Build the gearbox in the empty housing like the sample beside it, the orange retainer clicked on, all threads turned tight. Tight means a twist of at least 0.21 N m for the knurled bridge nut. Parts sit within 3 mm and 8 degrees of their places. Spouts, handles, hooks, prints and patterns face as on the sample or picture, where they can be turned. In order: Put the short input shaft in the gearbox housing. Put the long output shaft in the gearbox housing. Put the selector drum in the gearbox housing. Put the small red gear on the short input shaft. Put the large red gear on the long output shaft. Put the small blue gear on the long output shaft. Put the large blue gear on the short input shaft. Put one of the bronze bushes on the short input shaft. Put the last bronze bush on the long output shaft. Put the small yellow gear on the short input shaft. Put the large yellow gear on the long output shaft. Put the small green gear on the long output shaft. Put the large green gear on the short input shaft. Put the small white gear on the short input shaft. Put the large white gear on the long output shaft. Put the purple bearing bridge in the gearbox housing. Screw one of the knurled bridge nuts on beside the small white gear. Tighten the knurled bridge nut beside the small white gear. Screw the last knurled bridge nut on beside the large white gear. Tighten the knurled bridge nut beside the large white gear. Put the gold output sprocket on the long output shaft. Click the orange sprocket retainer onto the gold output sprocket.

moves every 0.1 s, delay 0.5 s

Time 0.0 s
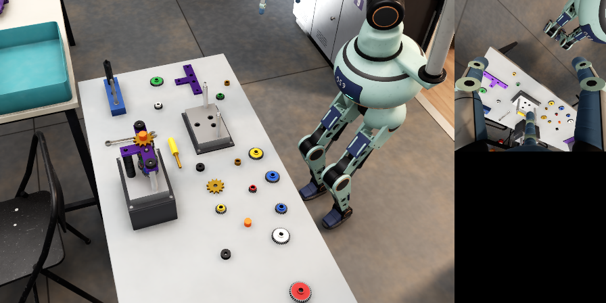C548 R539709606500600500549500413142t500418647i571541647m429541647e618615588

hold
B503500500
B512501500
B524502500
B536503500
B546503500
B554503500
B560504500
B563505501
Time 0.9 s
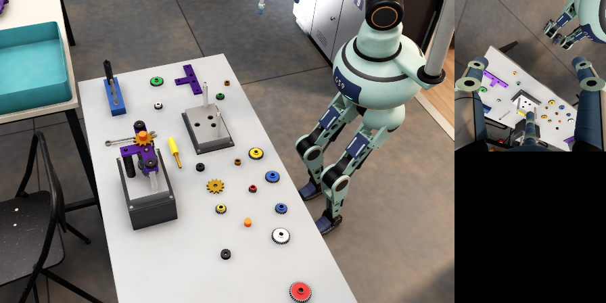C548 R535709604500600499549500413142t500418647i571541647m429541647e614615586

B565505501
B563504500
B559504500
B555504500
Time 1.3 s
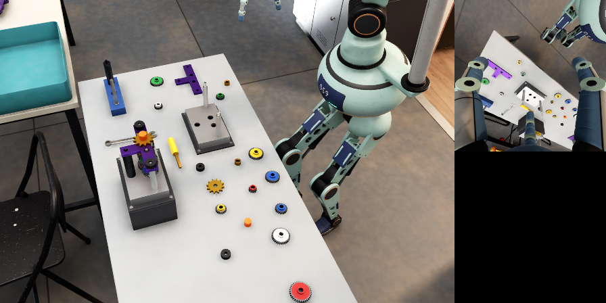C548 R512709590500600500549500413142t500418647i571541647m429541647e595615573

B548503500
B538503500
B526502500
B514501500
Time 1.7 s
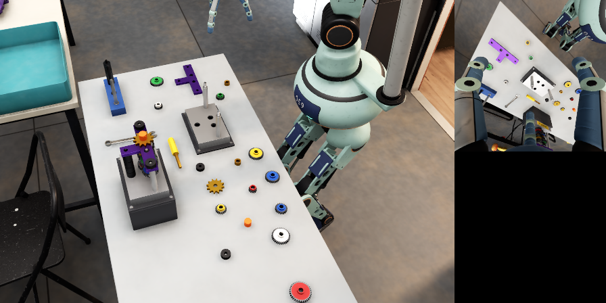C548 R492710576500600500549500413142t500418647i571541647m429541647e572615559

hold
hold
hold
hold
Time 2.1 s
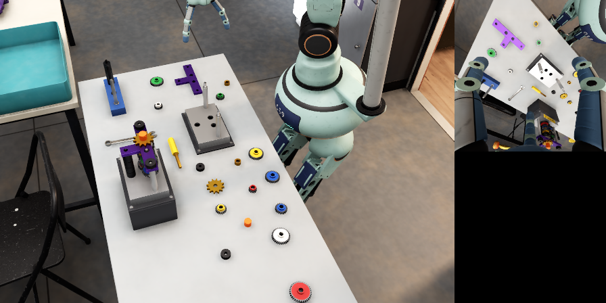C548 R477710566500600500549500413142t500418647i571541647m429541647e557615549

hold
hold
hold
hold
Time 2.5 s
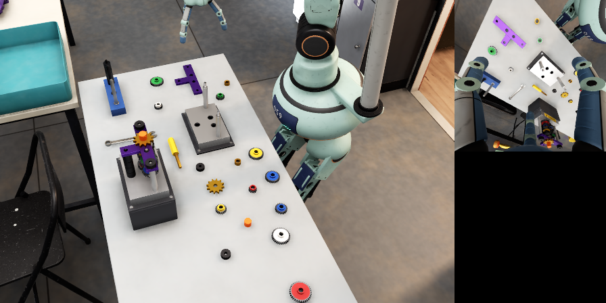C548 R477709567500600500549500413142t500418647i571541647m429541647e557615549

hold
hold
hold
hold
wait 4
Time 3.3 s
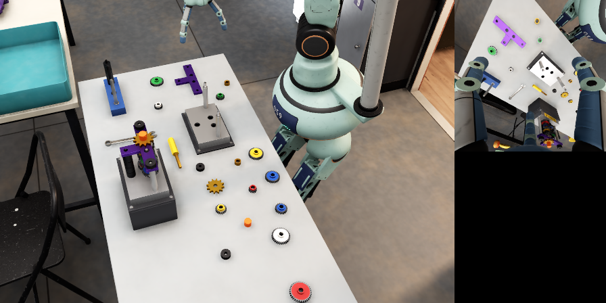C548 R477709566500600500549500413142t500418647i571541647m429541647e556615548

R494499499500504500500t500504500i496498500m504498500
R487498497500509500500t500512500i490494500m510494500
R480501496500514500500i490494500m510494500
R475505495500517500500t500510499i491495499m509495499
R474507495500518500500t500507500i491495500m509495500
R474507495500518500500t500506500i490495500m510495500
R474507495500518501500t500505500i490494500m510494500
R474507494500519501500t500506500i490494500m510494500
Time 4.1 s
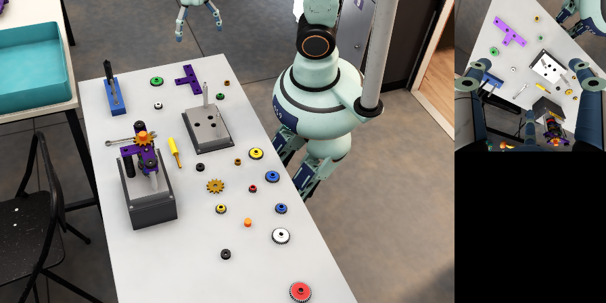C548 R472709565500600500538500407128t500428647i562536647m438536647e552615549

R474508494500519501500t500507500i490494500m510494500
R474508495500518500500t500508500i490494500m510494500
R474509495500518500500t500508500i490494497m510494497
R474509495500518501500t500509500i490494492m510494492
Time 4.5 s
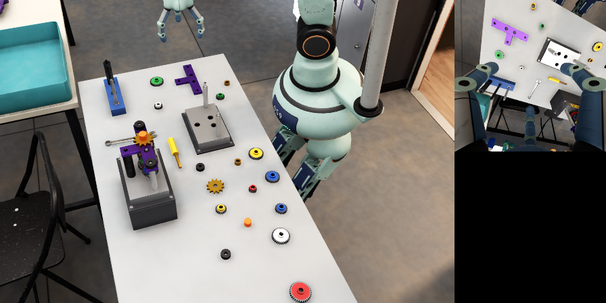C548 R461712563500600500511500401106t500436647i551530647m449530647e541618551

R474509495500518501500t500509500i490494489m510494489
R475509495500518501500t500509499i490494489m510494489
R475510494500518500500t500512493i490494493m510494493
R474511494500518500500t500512490i490495496m510495496
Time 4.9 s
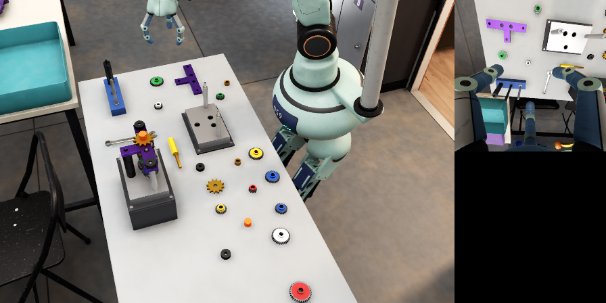C548 R449716561501600500483500401082t500445647i540523646m460523646e530622551

R474511495500518501500t500513487i492495498m508495498
R474511495500518501500t500511491
R475511495500518501500t500508496i495497500m505497500
R474512494500519501500t500506499
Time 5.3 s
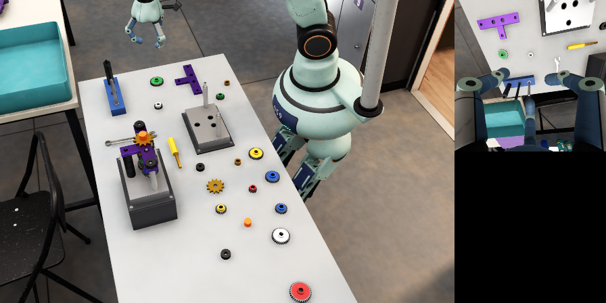C548 R438720559501600500456501410055t500457645i527515634m473515634e519627551

R474513494500518501500t500505500
R474514495499518500500t500505500
R474515495499518500500i499500499m501500499
R474518495500518501500t500504498i496498497m504498497
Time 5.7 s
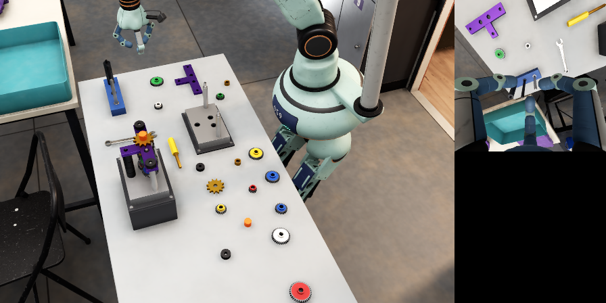C548 R427725557501600500433501425033t500472633i519511632m481511632e509634551

R475521495500518501500t500503500i500500499m500500499
R477524495500516501500t500503498i497498498m503498498
R484525496500511501500t500505498i494496497m506496497
R492522498500506501500t500500501i502501501m498501501
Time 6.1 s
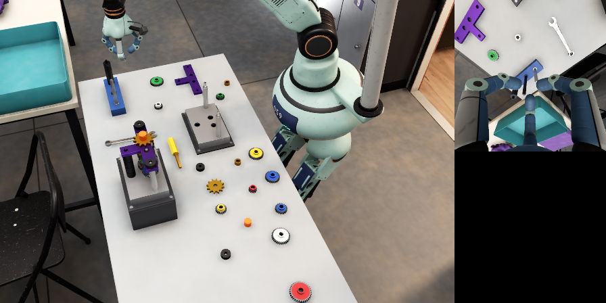C548 R415731554501600500416501447025t500477633i517510633m483510633e499644551

R497512499i503502502m497502502
R500504500500500500500t500498502
R500500500
hold
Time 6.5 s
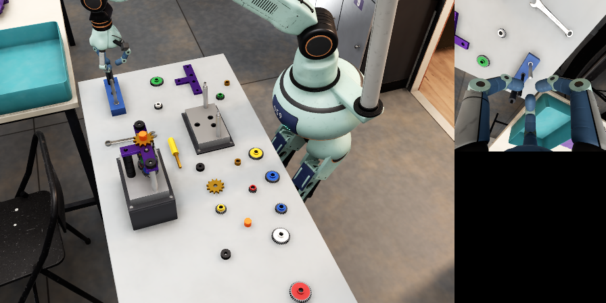C548 R406742553500600500405500467018t500481631i514508630m486508630e490656551

R500499501
R498494505
R496491508
R496501508
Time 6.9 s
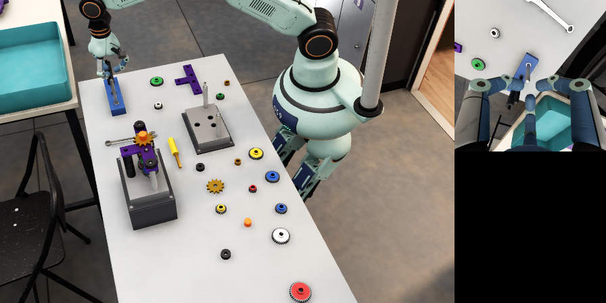C548 R405745552500600500405500469022t500480633i516510632m484510632e489657551

R497512506
R498511503
R500504501
hold
hold
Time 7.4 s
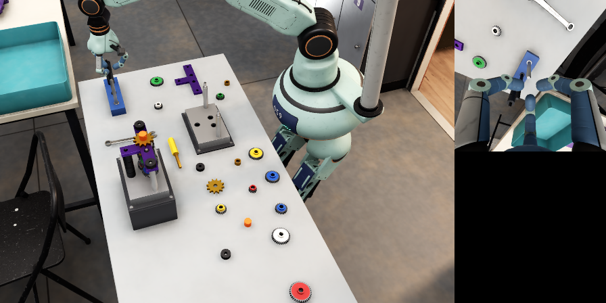C548 R404743555500600500405500469023t500480633i516510632m484510632e488658552

R500509500
R500518500
R500525500
R499526500
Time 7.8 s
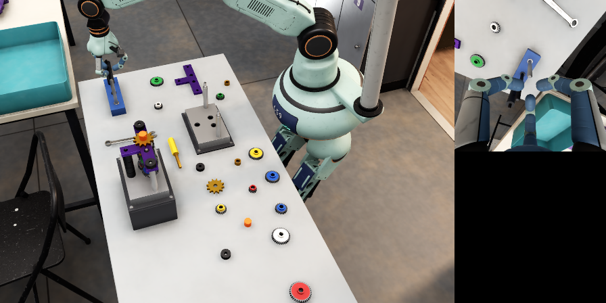C548 R404746556500600500405500469023t500480633i516510632m484510632e487659552

R500524500
R500518500
R500510500
hold
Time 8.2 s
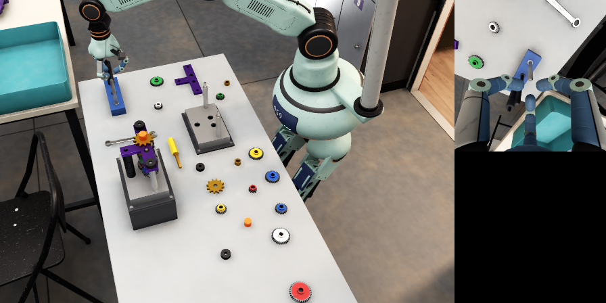C548 R404751556500600500405500469023t500480633i516510632m484510632e486662552

hold
Rt500506500i496498500m504498500
hold
Ri496498500m504498500
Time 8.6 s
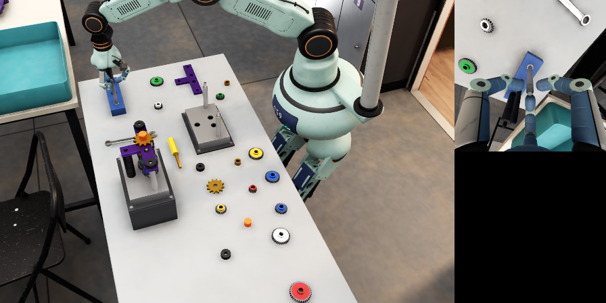C548 R404760556500600500405500469023t500480633i516510632m483510632e484665552

Rt500505500i496497500m504497500
Rt500504500i496497500m504497500
Rt500504500i496497500m504497500
Rt500500499i499500499m501500499
Rt500504497i495497496m505497496
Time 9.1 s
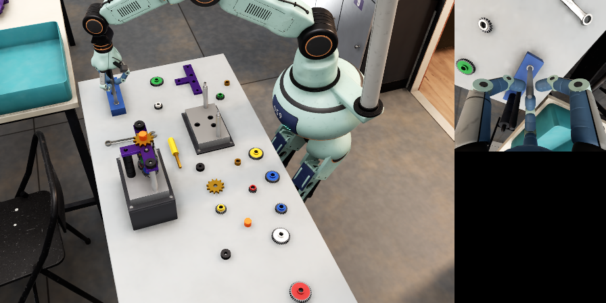C548 R404760556500600500405500469015t500485633i514508632m486508632e484665552

Rt500508494i490494492m510494492
Rt500510493i487493490m513492490
Rm512493490
hold
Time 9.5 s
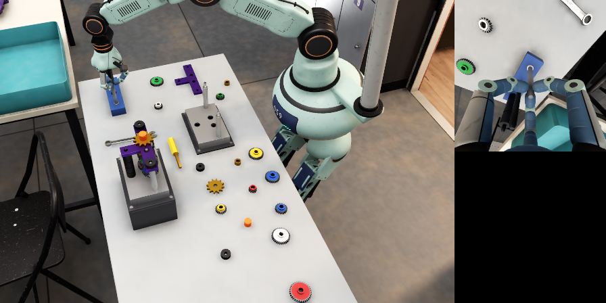C548 R404760556500600500405500469009t500488634i511506633m489506633e484665552

hold
R500489500
R501479500
R504477499
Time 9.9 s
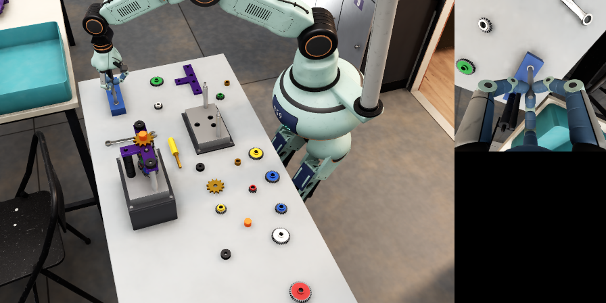C548 R404761556500600500405500469007t500489632i510506632m490506632e484665552

R508479498
R520483494
R534487489
R543490486
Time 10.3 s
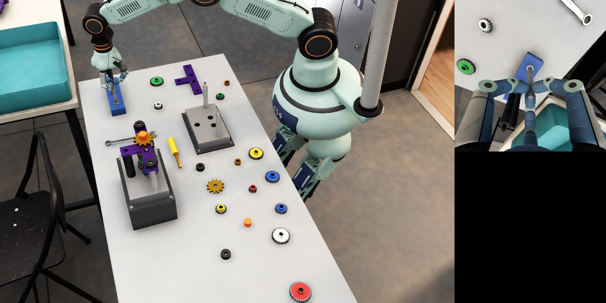C548 R404756556500600500405500469007t500489632i510506632m490506632e485663552

R547491485
R550493485
R550495484
R549496484
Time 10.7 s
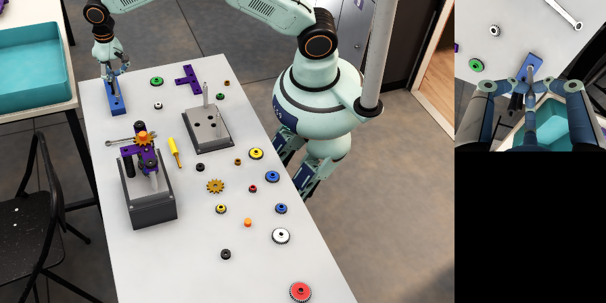C548 R412749553500600500405500469007t500489632i510506632m490506632e493652550

R549497485
R550497485
R550498484
R549499484
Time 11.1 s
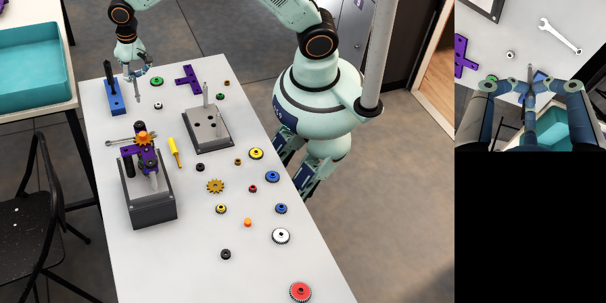C548 R433746546499600500405499469007t500489632i510506632m490506632e507636547

R548500485
R548501485
R548502485
R546504486
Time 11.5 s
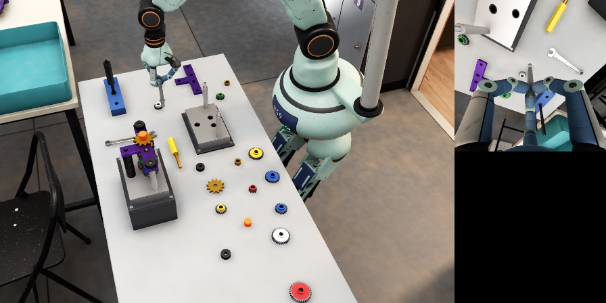C548 R452745540499600500405500469007t500489632i510506632m490506632e522626544

R541507487
R528509491
R515510495
hold
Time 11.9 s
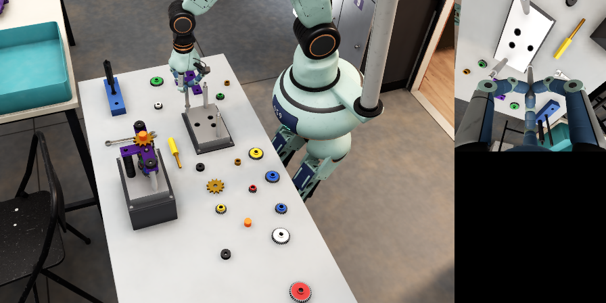C548 R476745532500600500405500469007t500489632i510506632m490506632e536620544

R501502499
hold
hold
R500503499
